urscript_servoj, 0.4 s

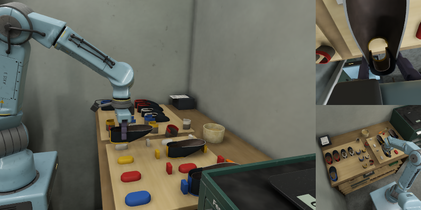R joints 55 18 52 115 -35 66 -13, 452 -91 108, -1 0 -100, 0 -100 0, 50. Torso joints 343. Camera 357 -820 416, 29 92 -28, 96 -29 3
servoj([0.9675, 0.3079, 0.9025, 2.0023, -0.6055, 1.1471, -0.2354])
rq_move(78)
set_torso([0.343])

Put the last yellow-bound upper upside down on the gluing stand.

servoj([1.0393, 0.3513, 0.8452, 1.9612, -0.6346, 1.1470, -0.3576])
rq_move(90)
